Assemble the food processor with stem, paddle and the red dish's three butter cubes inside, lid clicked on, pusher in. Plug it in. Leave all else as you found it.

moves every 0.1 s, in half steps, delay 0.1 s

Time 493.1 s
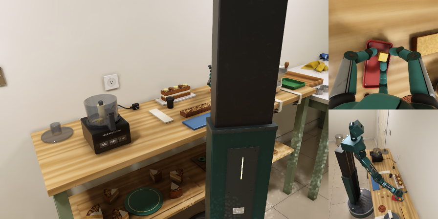C524 R579648658508594532599496487034t500475653i522513653m478513652e577579575

Rt500505500i495497500m504498500
Rt500505500i499500500m502499500
Rt500505500m500500499
Rt500502499i495497498m504498498
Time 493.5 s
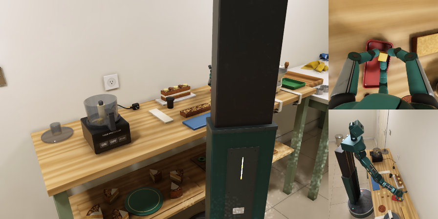C524 R579648658508594532599496487025t500481653i518510653m481511653e577579575

Rt500504497i490494495m509495496
Rt500507496i486492493m513493494
Ri487493494
hold
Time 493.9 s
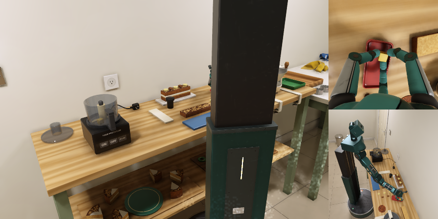C524 R579648658508594532599496487022t500483652i517510652m482510652e577579575

Ri488494495m512494495
Ri489494495m512494495
Ri488494495m512494495
hold
R500496500
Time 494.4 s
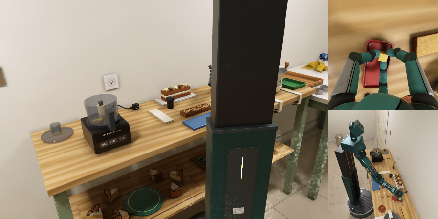C524 R579648658508594532599496487021t500483652i516510652m482510652e577579575

R498478499
R494458499
R478438498505496499500
R456428495511490497500i488494494m512494494
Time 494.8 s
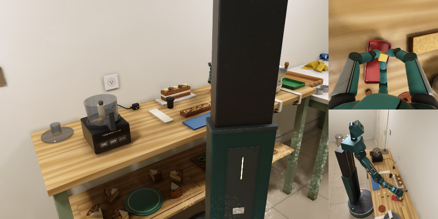C524 R578642658508594532599496487021t500483652i516509653m482510652e576580574

R431430492514486496500i488495494m512494494
R413436490515482497500i488495494m512494494
R403444487517480498500i488495494m512494494
R401450483517478498500i488495494m512494494
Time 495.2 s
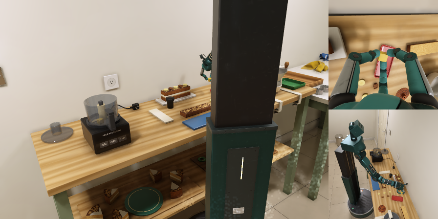C524 R563628656506590543600495498021t500483652i516509652m482510652e570586568

R398456480515478497500i488495494m512494494
R398458477514478499500i488495494m512494494
R399462475513478498500i488495495m512495495
R399466471512476500500i488495495m512495495
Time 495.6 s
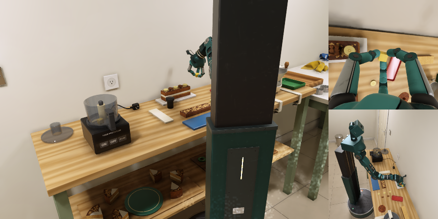C524 R542618652499585553599493513021t500483652i516509652m482510652e562590562

R398468465510476499500i488495494m512495494
R399468463510476499500i488495494m512495494
R401470460507476500500i488495494m512495494
R403472457504476500500i488496495m512495495
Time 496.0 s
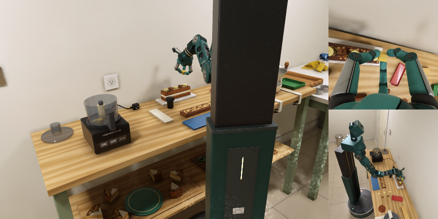C524 R520611645491580559595490529021t500483652i516509652m482510652e555592558

R402472454504476500500i488496495m512495495
R404472450504476498500i488496495m512495495
R406474447504476498500i488496494m512495494
R405474444501476498500i488496494m513495494
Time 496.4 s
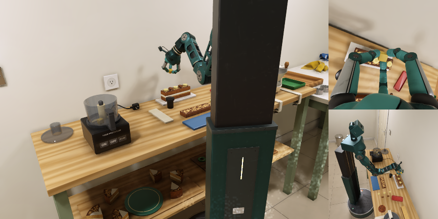C524 R500605634482579559589488544021t500483652i516509652m482510652e548592556

R408476439501476498500i488496494m513495494
R411476438501476498500i488496495m512495494
R414478433501476498500i488496495m512495494
R415478431501476498500i488496495m513495494
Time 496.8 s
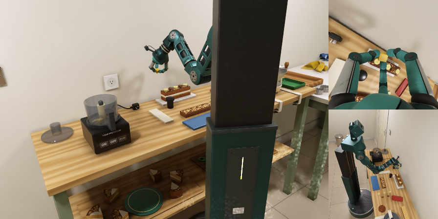C524 R481600621473579556580486559021t500483652i516509652m482510652e540591554

R417480428502476497500i488496495m513495494
R419480424502474497500i488496495m513495494
R423480422501474498500i488496495m513495494
R425480419503476499500i487496495m513495494
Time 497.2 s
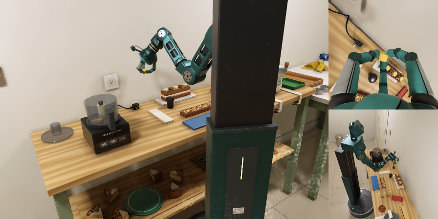C524 R463596605466578552568483572021t500483652i516509652m482510652e531590551

R429482416503476499500i487496495m513495494
R431484413501474498500i487496495m513495494
R433484412501474498500i487496495m513495495
R434484410502476497500i487496495m513495495
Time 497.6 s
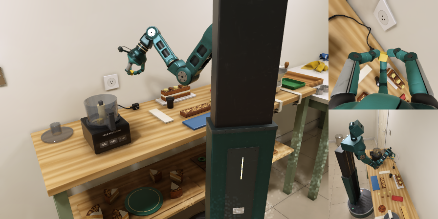C524 R447592585457578545552480583021t500483652i516509652m482510652e521587545

R440484409500476496500i487496494m513495494
R444484406500476496500i487496495m513495494
R447486401500476496500i487496495m513495494
R449488401500476493500i487496494m513495494
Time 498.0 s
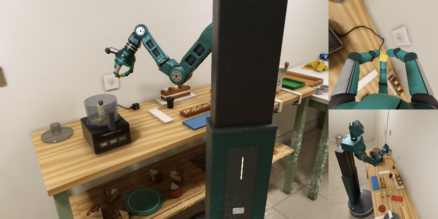C524 R436589568453579539538478590021t500483652i516509652m482510652e515585540

R452486400500476493500i487496495m513495494
R456488397501476494500i487496495m513495494
R460490395501476494500i487497494m513495494
R462490394501474491500t500506498i487496494m513495494
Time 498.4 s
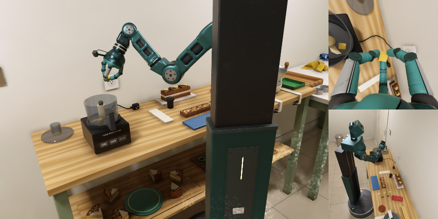C524 R427587546451581532521476595021t500483652i516509653m482510652e507581533

R467494395501476491500i487497494m513495494
R472496398502476492500i487497494m513495494
R478500411501480494500i487497494m513495494
R483504430501484494500i487497495m513495494
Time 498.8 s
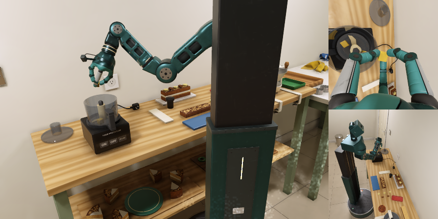C524 R420586524451584525503473596021t500483652i516509652m482510652e500576523

R492514458i487497495m513495494
R498522483498496499500i487497495m513495494
R501518498i487497495m514495494
Ri487497495m514495494
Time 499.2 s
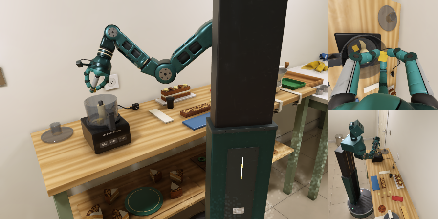C524 R419589516452585522497473596021t500483652i516509652m482510652e498575518

Ri487497494m514495493
Ri487497494m513495493
R500504500i487497495m513495494
R500522500i487497495m513496494
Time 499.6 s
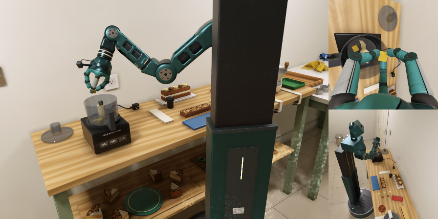C524 R419589516452585522497474596021t500483652i516509652m482510652e499575518

R502542501i487497495m513496494
R502556501t500505497i487497494m513495494
R500562500i487497494m513495494
R501570498i487497494m513496494
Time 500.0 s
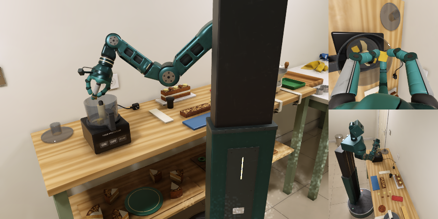C524 R419600516452585522497474596021t500483652i516509652m482510652e503580518

R501574498i487497495m513496495
R503570499i487497495m513496494
R502556501i487497495m513496494
R500542500i487497495m514495493
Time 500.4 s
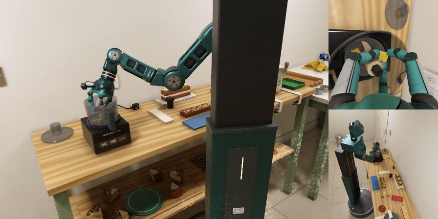C524 R419614516452585522497474596021t500483651i517510652m482510652e508584518

R500532500i486497494m514495493
R501516498t500505498i486497494m513496494
Ri486497494m513496494
R502502501501500498500i487497495m513496495
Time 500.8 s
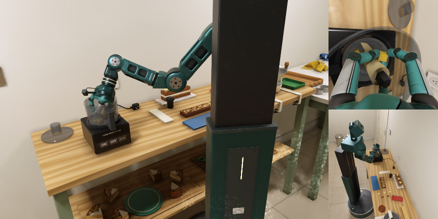C524 R419618516452585522497474596021t500483651i517510652m483510652e509585518

Ri487497495m513496495
R500500500i487497495m513496495
Ri486497494m513496494
Rt500503499i491498497m509497497
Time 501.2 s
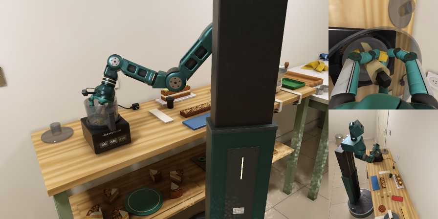C524 R419618516453585522497473596021t500483651i517510652m482510652e508585518

R500498500t500501499i498500499m502499499
R500496500t500499500i501500500m499500500
R500496500t500499500i501501500m499501500
R500492500t500498500i502501500m499501500
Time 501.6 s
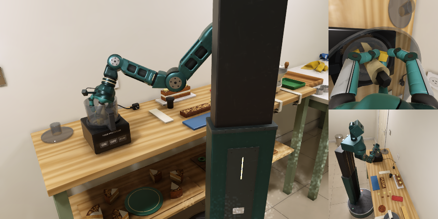C524 R419618516452585522497473596025t500481652i518510653m480511653e508585518

R500484500t500497500i502501500m498501499
R500468500i502501500
R500446500i502501500
R500424500i502501500m501500500
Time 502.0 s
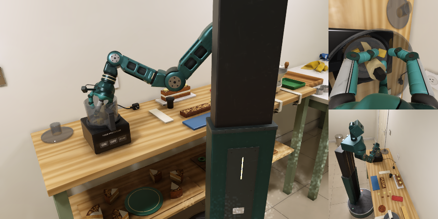C524 R419612516452585522497473596029t500479652i520511652m479512652e507583518

R500410500t500499500
R496408500t500498501
R485420494496502500500m500500501
R471440483489504498500
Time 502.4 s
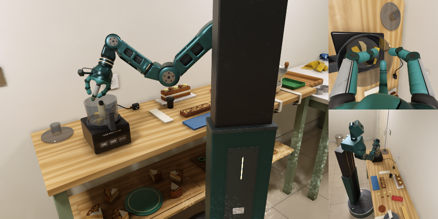C524 R418595516452585522497474596030t500477652i521512652m480512652e502578518

R459458467480508498500t500499500
R466470452472512497500t500496500i503502500m497502500
R505480445466514499500t500490500i508505500m492505500
R549488448468512500500t500486500i512507500m488507500
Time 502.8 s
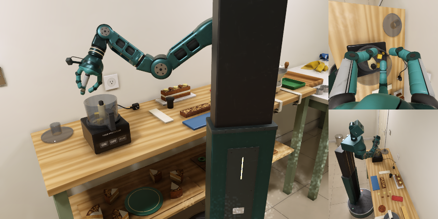C524 R413587506455589509505492600038t500472653i523514652m477514653e495570517

R586494460472510497500t500486500i512507500m488507500
R597496474478510494500
R585498485482508494500t500496500
R561500492489504496500
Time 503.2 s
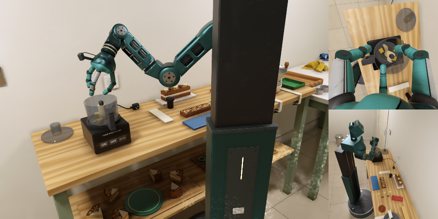C524 R429585500458591498511508599064t500459653i535520652m466520653e502579517

R532502498
hold
hold
R500500500
